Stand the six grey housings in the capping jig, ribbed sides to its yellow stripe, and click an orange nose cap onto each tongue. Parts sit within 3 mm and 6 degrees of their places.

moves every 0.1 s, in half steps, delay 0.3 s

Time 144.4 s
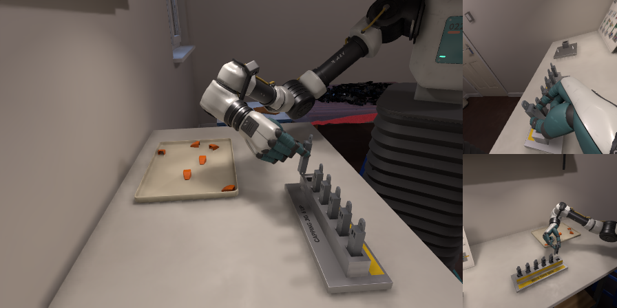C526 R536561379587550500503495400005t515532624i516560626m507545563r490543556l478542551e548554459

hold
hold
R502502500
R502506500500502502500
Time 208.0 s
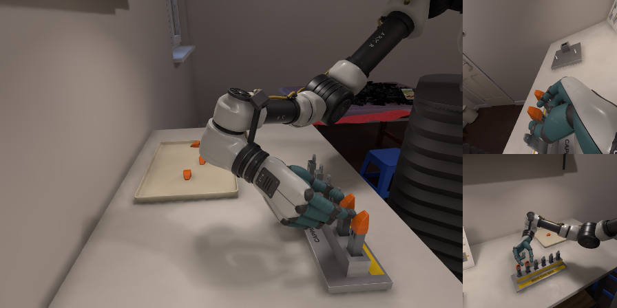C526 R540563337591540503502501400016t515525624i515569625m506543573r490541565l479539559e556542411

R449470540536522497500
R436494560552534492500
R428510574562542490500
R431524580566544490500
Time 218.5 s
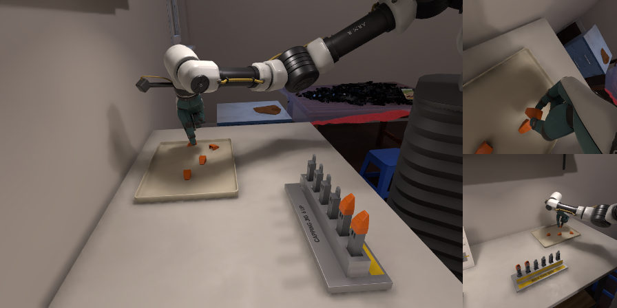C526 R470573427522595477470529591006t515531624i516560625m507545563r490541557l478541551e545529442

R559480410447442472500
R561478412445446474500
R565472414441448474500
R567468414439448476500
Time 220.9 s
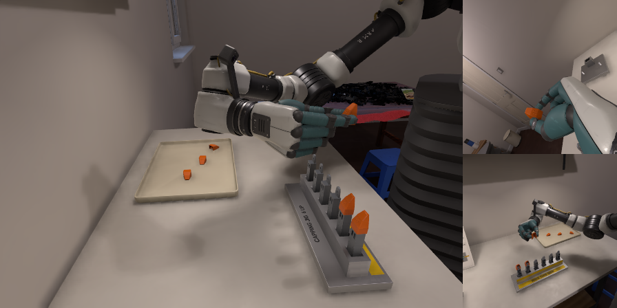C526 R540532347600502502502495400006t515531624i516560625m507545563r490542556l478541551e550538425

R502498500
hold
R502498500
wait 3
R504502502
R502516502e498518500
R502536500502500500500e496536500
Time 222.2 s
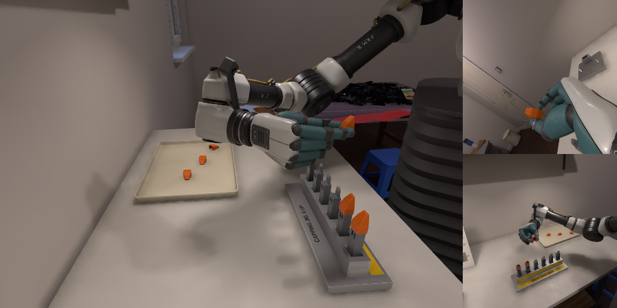C526 R540538347600502502502496400006t515531624i516560625m507545563r490542556l478541551e550541425

R504518502e488538508
R504504502e490522506
R504494500498500500500
hold
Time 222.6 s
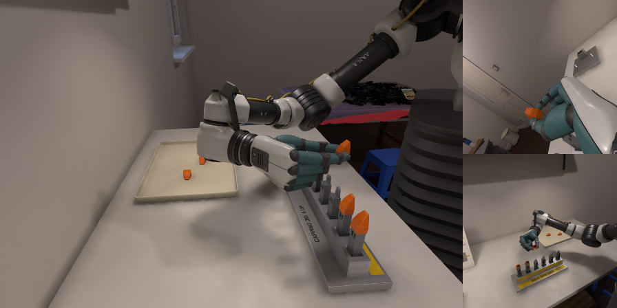C526 R540547347600502502502496400006t515531624i516560625m507545563r490542556l478541551e549551426

R504498502
hold
hold
R502506500502500500500
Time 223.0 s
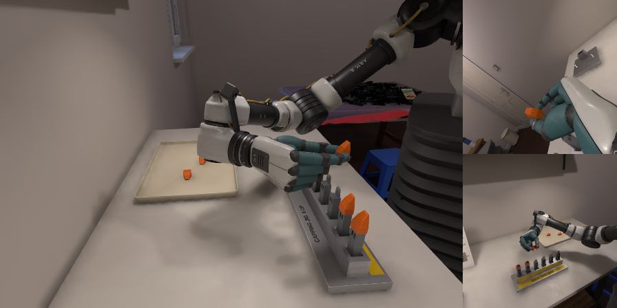C526 R540547347600502502502495400006t515531624i516560625m507545563r490542556l478541551e548554427

R502518500504500500500
R504536500506500498500
R504548502506500498500
R504544502506500498500
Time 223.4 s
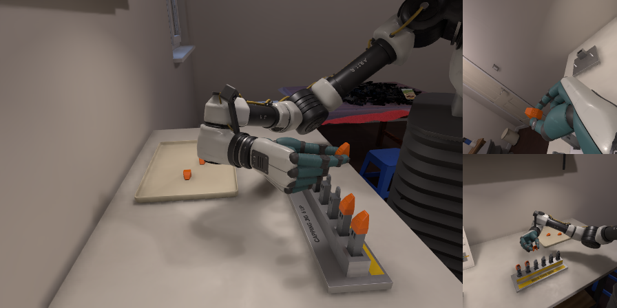C526 R540548347600502502502496400006t515531624i516560625m507545563r490542556l478541551e548554427

R504528502
R504514500502500500500
hold
hold
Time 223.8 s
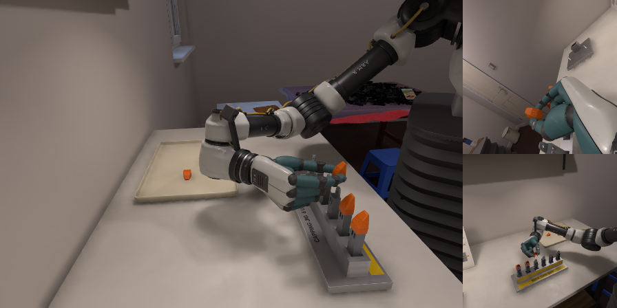C526 R540557347600500502502500400006t515531624i516560625m507545563r490542556l478541551e550556425

hold
R502500502
R504504500502502500500
R504510500
R504514500
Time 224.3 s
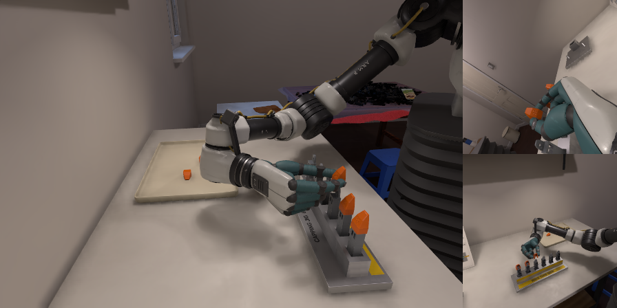C526 R540559347600500502502500400006t515531624i516560625m507545563r490542556l478541551e551557424

R502516500
R502516500
R502518500
R504516500
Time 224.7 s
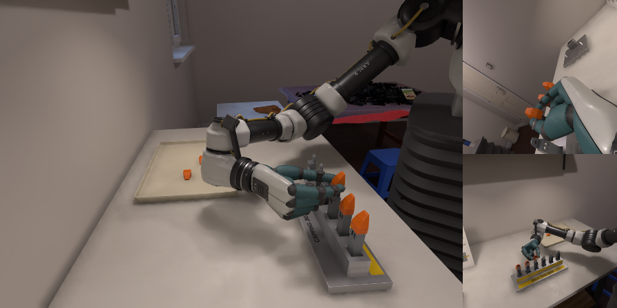C526 R540562347600500501501501400006t515531624i516560625m507545563r490542556l478541551e551558424

R502512500
R502510502
hold
hold
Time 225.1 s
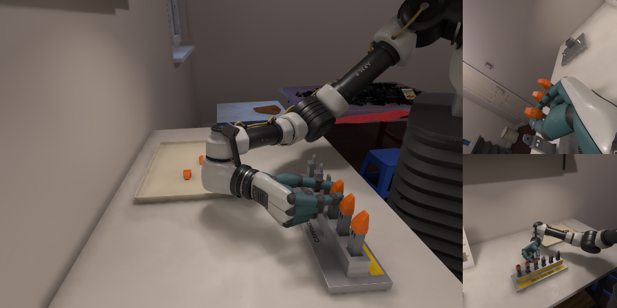C526 R540565347600500502502501400006t516531624i516560625m507545563r490542556l478541551e552558423

R502500502
R502496502
R504486502
R504478502t501532486r500501499
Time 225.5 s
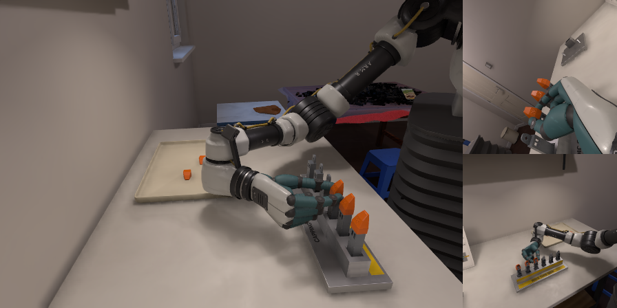C526 R540566347600500501501501400006t518531624i516560625m507545563r490542556l478541551e552558422

R504476502
R502482502
hold
hold
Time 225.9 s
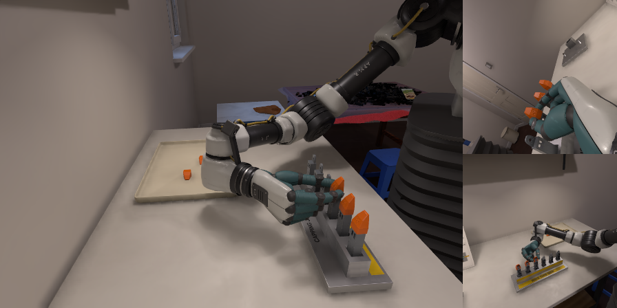C526 R540563347600500501501501400006t516531624i516560625m507545563r490543556l478541551e552558423

hold
R504504500
R504512500
R504514500
R502510500
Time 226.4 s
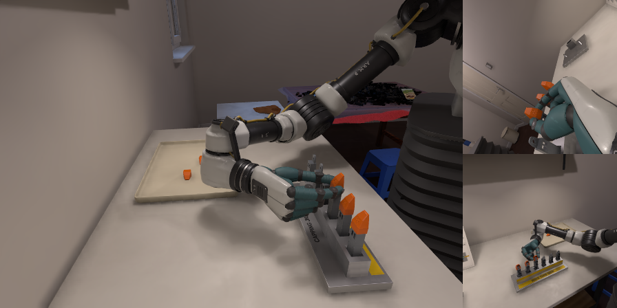C526 R540562347600500501501501400006t516531624i516560625m507545563r490543556l478541551e551558424

hold
hold
hold
Rt501517495i503483494
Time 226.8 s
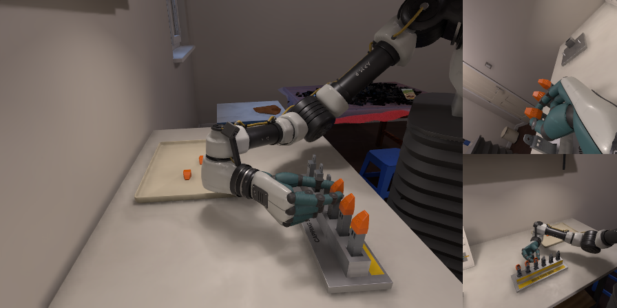C526 R540565347600500501501501400006t516531624i516560625m507545563r490543556l478541551e552558423

Rt501500500i500499500
Rt500498500i500502500
Rt500496500i500504500
Ri500504500
Rt500497500
Rt499499500m500499505r500499502l501498502
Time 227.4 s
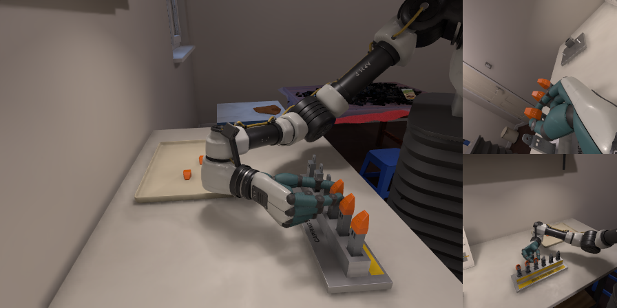C526 R540565347600500501501501400010t516529624i515562626m507545563r490543556l478541551e552558423

Rt499500500i499501500m500499506r500498506l500498505
Rm499500506r500499505l500499504
Rm499500503r500499503l500500503
Rm500500502r500498503
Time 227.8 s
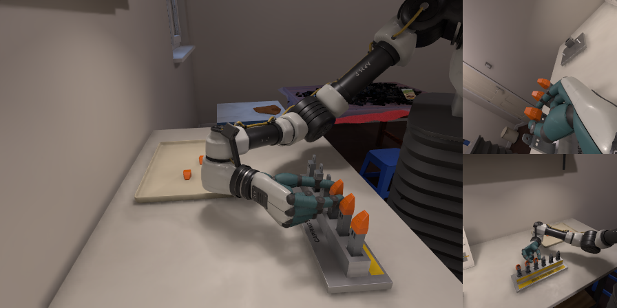C526 R540565347600500501501501400014t516526624i515566626m507545564r490543556l478541551e552558423

Rm500500502r500498503l500500502
Rm500500502r500499503
Rt500497500i500503499m500500502l500500502
R502492502m500500502
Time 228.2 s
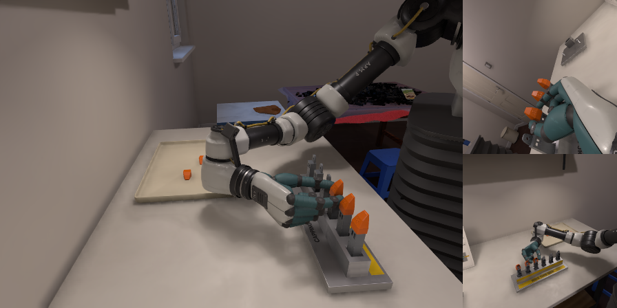C526 R540565347600500501501501400014t515526624i515567626m506544569r490541561l478540556e552558423

R500486502i500503500m500500502r500501501l501500502
R496476500m500500502r500501501
R494466500
R490454502502502502500
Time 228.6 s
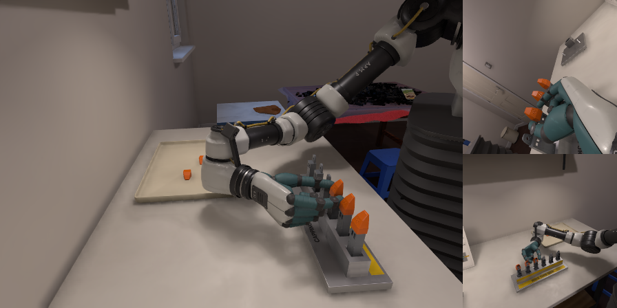C526 R540565347600500501501501400017t515524624i515569625m507544572r490539565l478539558e552558423

R484448505504502508500
R469452517517506523500
R453464532531512541500
R439486542542522553500
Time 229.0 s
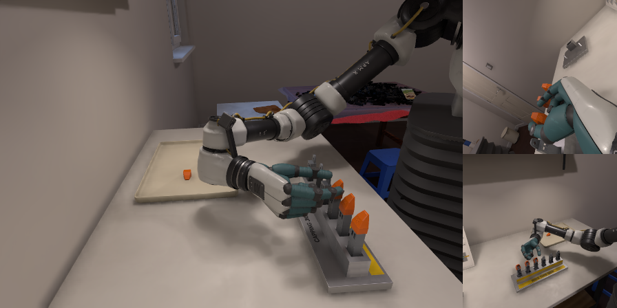C526 R538559347600500501501502400019t515523624i515571626m507544574r490540566l479539559e550556424

R433504542544526557500
R429520544544530557500
R423526544544534557500
R420530549542538555500
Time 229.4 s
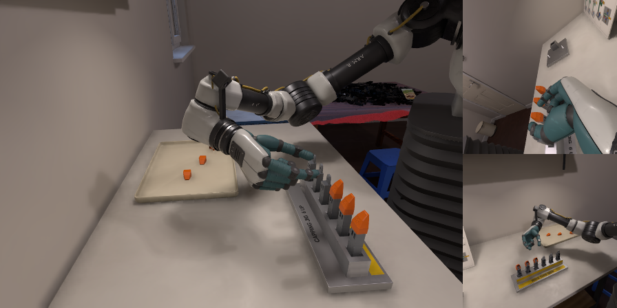C526 R528554352596526495490520403019t515523624i515571626m507544574r490540566l479539559e544548432

R414534555540540555500
R408536561538542555500
R406540567536544553500
R410540575536544551500
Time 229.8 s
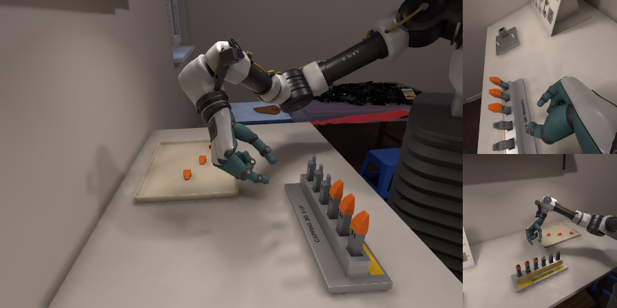C526 R511561361576564488456537418019t515523624i515571626m507544574r490540566l479539559e542543441

R415540583536544549500
R421536591536542547500
R429530594533540545500
R443518590529536539500
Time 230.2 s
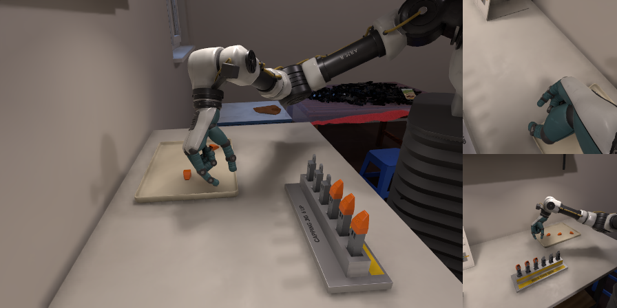C526 R490570375543590489421532447019t515523624i515571626m507544574r490540566l479539559e543541449

R457506579525532533500
R472500561521522523500
R481496543515516516500
R491496526508510510500
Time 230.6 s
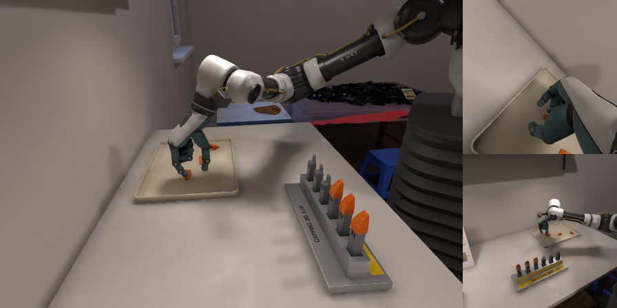C526 R473576393512599503403512477019t515523624i515571626m507544574r490540566l479539559e546542456

R497496516506506506500
hold
hold
hold
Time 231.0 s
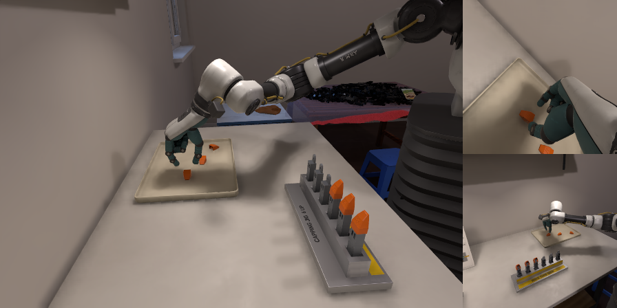C526 R468576403500599513400501491019t515523624i515571626m507544574r490540566l479539559e547542459

R502504500
R502512502
R502522502
R502528502
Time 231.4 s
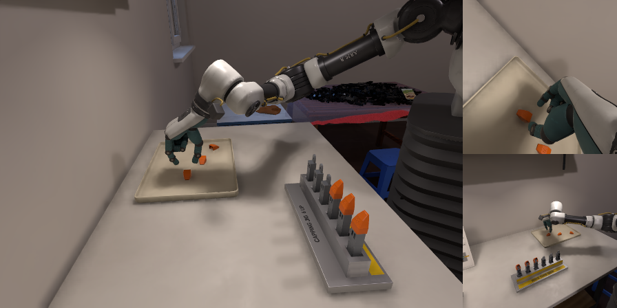C526 R467576404499599514400500492019t515523624i515571626m507544574r490540566l479539559e548542458

R502526500
R504522500
R504514500
R502506500
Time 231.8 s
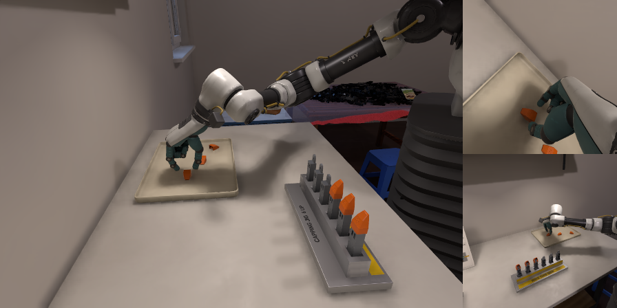C526 R467582405499599514400500492019t515523624i515571626m507544574r490540566l479539559e549545457

R502502500
hold
hold
Rt500505500i500494500
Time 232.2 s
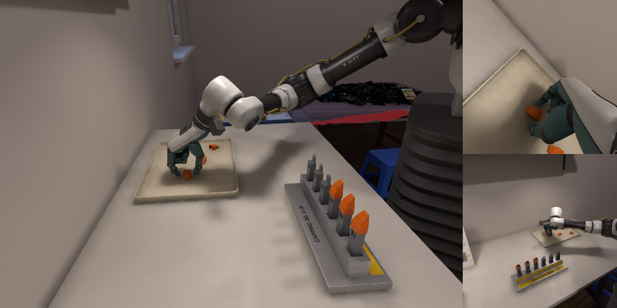C526 R467585405499599514400500492019t515523624i515571626m507544574r490540566l479539559e550548456

hold
Ri501494500
Rt500504500i501493499
hold
Rt500503500i501494500
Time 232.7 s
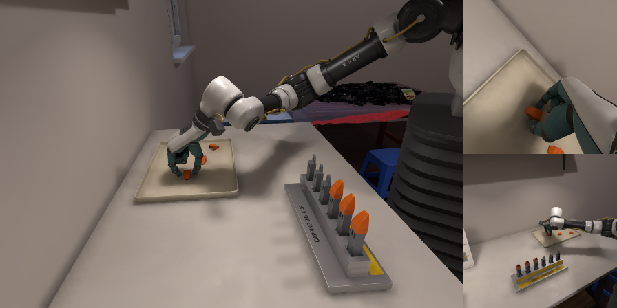C526 R467585405499599514400500492013t515527624i515567626m507544574r490540566l479539559e550548456

Rt500505499i500495499
Rt502517495i503483494m500500498r500500498l500500498
Rt503529488i505472486m500500497r500500497
Rt504532486i506470485m500500497r500500497l501500497
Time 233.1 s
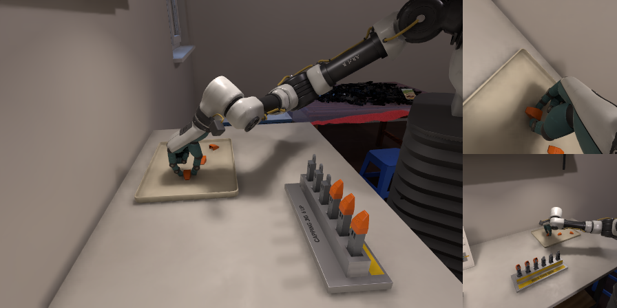C526 R467585405499599514400500492009t515529624i515563626m507544574r490540566l479539559e550548456

R502494500t503532486i505470485m500500497r500500497
R502488500t504532486m500500497r500500497l501501498
R502478500m500500497r500500497l500500498
R504468500m500500497r500500497l500500498
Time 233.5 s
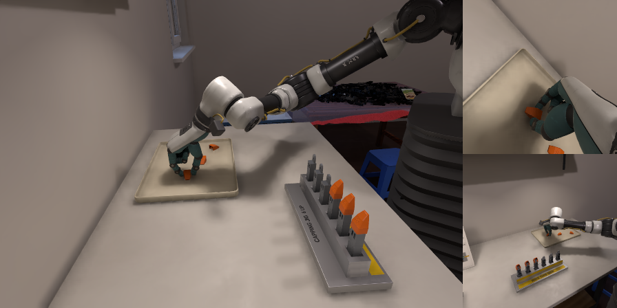C526 R467585405499599514400500492006t515531624i516560625m507544571r490540563l479540557e550548456

R508456498498500498500
R514444492498496494500m500500497r500501497l500501498
R529444475493488484500
R553454452489476468500m500500497l500501498
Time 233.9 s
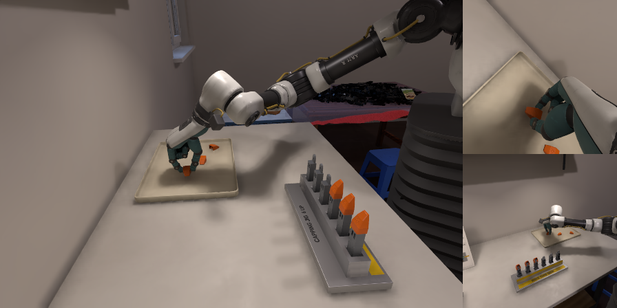C526 R467581404499599514400500492006t515531624i516561625m507544567r490540559l479540554e549546457

R572466436483466455500
R584474423476458445500m500501498r499501499l500501499
R588476421470454443500
R588474421464452443500
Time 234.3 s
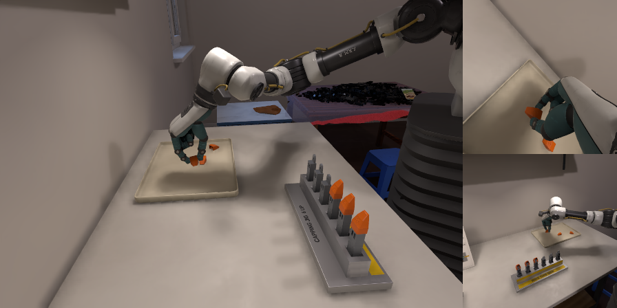C526 R476572398514599509403515480006t515531624i516561625m507544564r491541557l479541552e545537460

R588472427460454445500r500502499
R588470431456456445500
R586472437454458447500
R586474437452458445500
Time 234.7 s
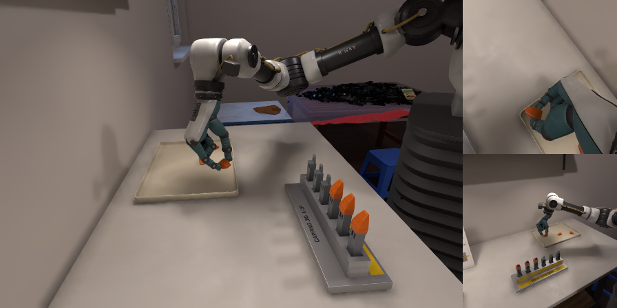C526 R494567382550587500427542445006t515531624i516561625m507545562r490542556l478542551e542536454

R588480443450462448500
R592486447448462448500
R593492455450466448500
R591496461450468450500
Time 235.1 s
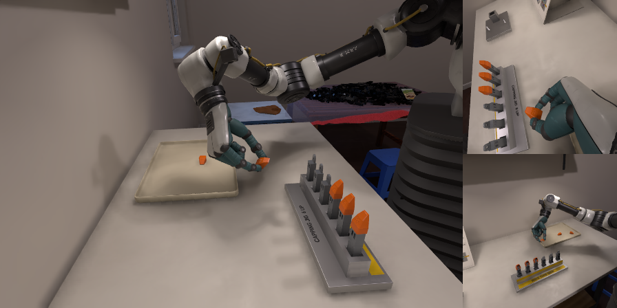C526 R511561370576565496460542419006t515531624i516561625m507545562r490543556l478542551e541539446

R579500469457476457500
R561500478467482467500
R542500487477488477500
R526500493488494486500
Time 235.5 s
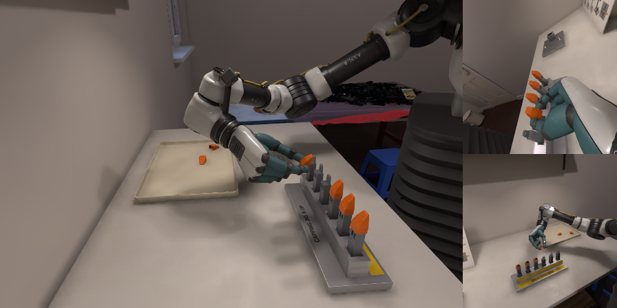C526 R532558360596529502497514401006t515531624i516561625m507545562r490543556l478542551e544547439

R514500498494498494500
R506498500498500498500
R504496500
hold
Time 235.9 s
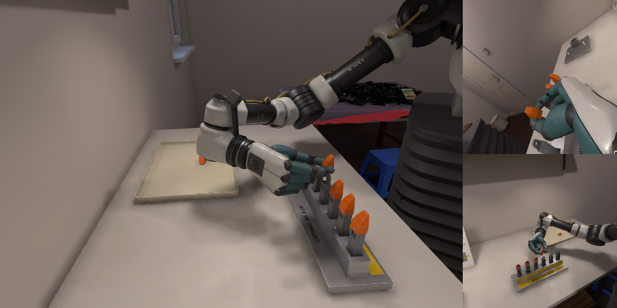C526 R539559358599515506506499400006t515531624i516561625m507545562r490543556l478542551e548553434

Rt505532486
R502498500
R504500500
R504504500502502500500
R504510500504504500500
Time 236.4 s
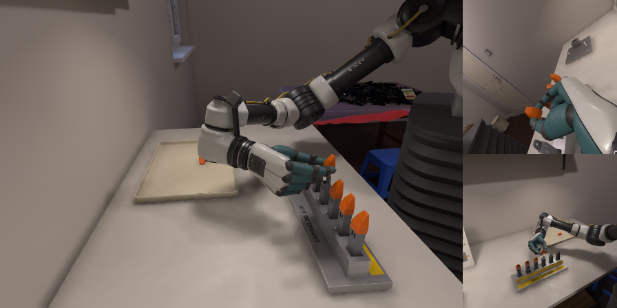C526 R540558358599514505506499400006t515531624i516561625m507545562r490543556l478542551e548554434

R504514500
R504516500
R504518500
R502518500
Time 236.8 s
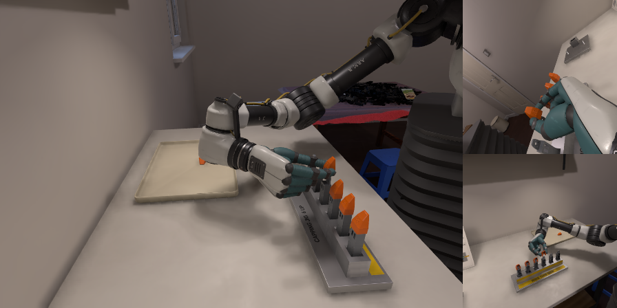C526 R540560357599514504504500400006t516531624i516561625m507545562r490543556l478542551e549554435

R502518500
R502514502
R502510502
hold
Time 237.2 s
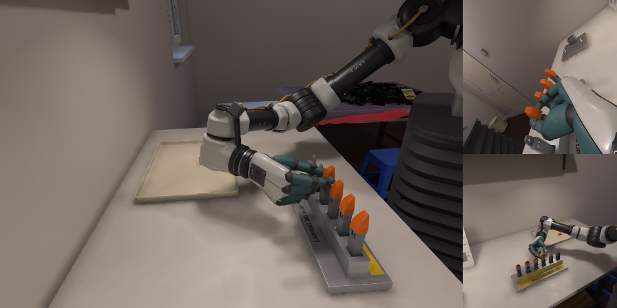C526 R540564357599514504504500400006t516531624i516560625m507545562r490543556l478542551e550555434

hold
R502500500
R502494500
R504486502
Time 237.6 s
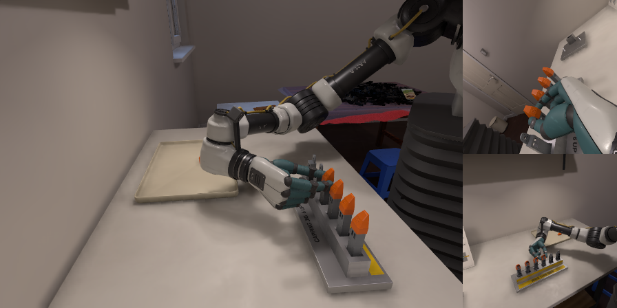C526 R540566357599514504504500400006t519531624i517560625m507545562r490543556l478542551e550556433

R504478502
R504476502
R502482500
R502490500
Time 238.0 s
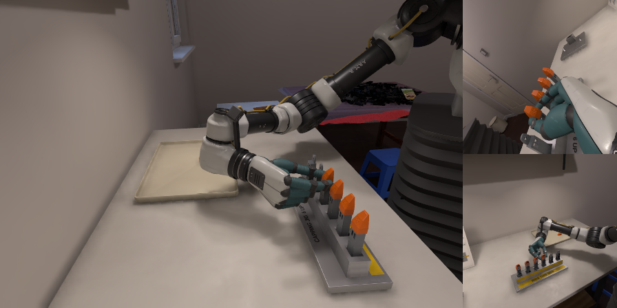C526 R540565357599514504504500400006t518531624i516561625m507545562r490543556l478542551e550556433

hold
hold
R504504502
R504512502
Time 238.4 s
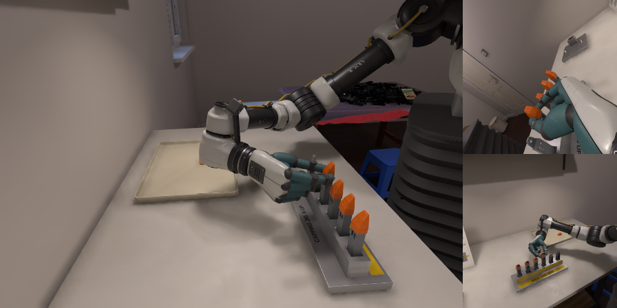C526 R540562357599514504504500400006t517531624i516561625m507545562r490543556l478542551e549555434

R504514500
R502510500t501532486
hold
hold
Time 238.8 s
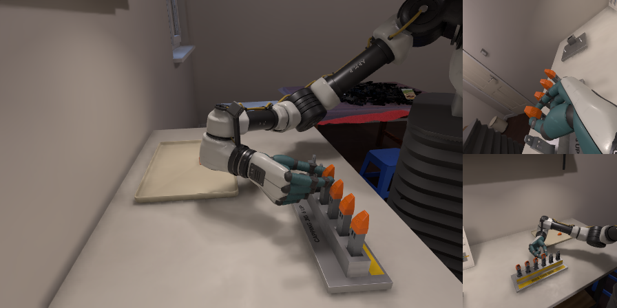C526 R540564357599514504504500400006t517531624i516561625m507545562r490543556l478542551e550555434

hold
Rt500517494i502484494
Rt501500500i500499500
Rt500498500i500502500
Rt500496500i500504500
hold
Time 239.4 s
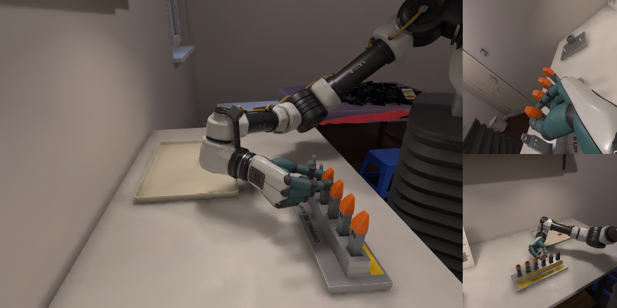C526 R540565357599514504504500400006t517531624i516561625m507545562r490543556l478542551e550556433

Ri500502500
Rt499499500i500501500m500499505r500499502l500500502
Ri500501500m500499506r500498506l501498505
Rm500500506r500498504l500499503
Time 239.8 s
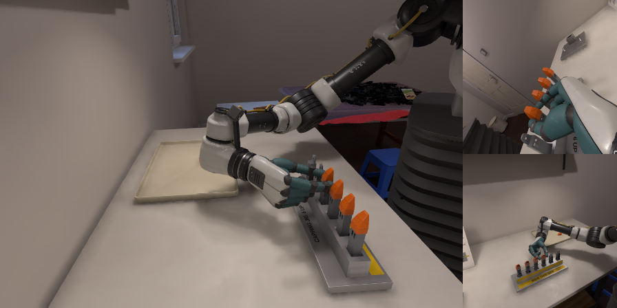C526 R540565357599514504504501400012t517527624i516565625m507545562r490543556l478542551e550556433

Rt499500500m499500504r500497504l501498505
Rm499501504r500498504
Rm500500502
Rm500500502l500500502
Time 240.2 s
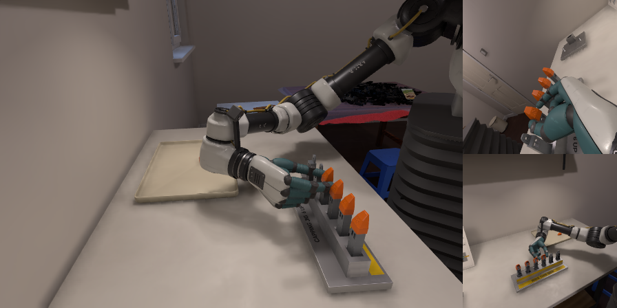C526 R540565357599514504504500400013t516527624i516566625m507544567r490541560l478541554e550556433

Rt500497500i500504500m500500502r500501501
R502492500r500501501
R500486500i499503500m500500502r500501501
R496474500r500500501
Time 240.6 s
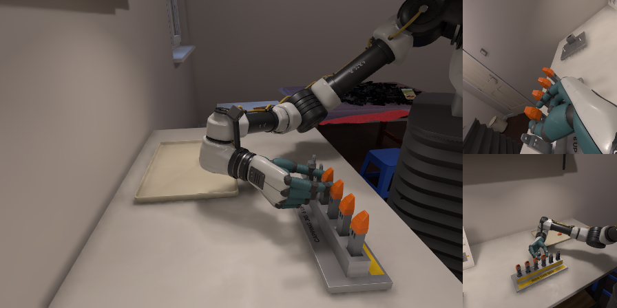C526 R540565357599514504504500400014t515526624i516566625m506544571r490539564l479539558e550556433

R492462500m500499501r500500501
R486450502504500502500
R480448509508502508500
R467466525527506523500
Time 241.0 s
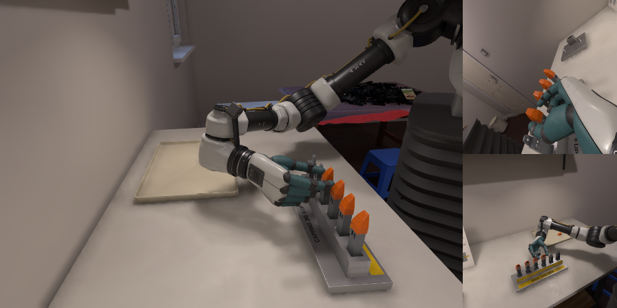C526 R539563357599514504504500400018t515524624i515570625m506544574r490540565l479539559e549555433

R449494542547510541500
R438520552558514550500
R434536552558520554500
R430542552556524554500
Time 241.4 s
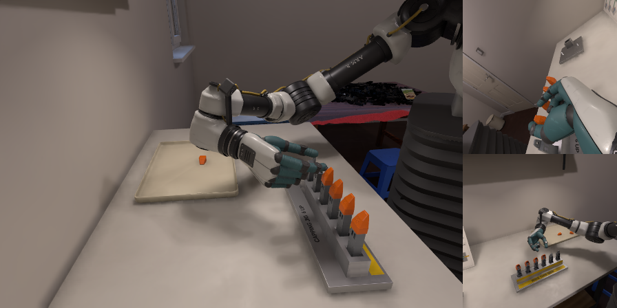C526 R534555359598521504502509400018t515524624i515570625m506543574r490540566l479539559e545549436

R424542552554526556500
R420538557552530558500
R420532557548532559500
R420528561546536559500
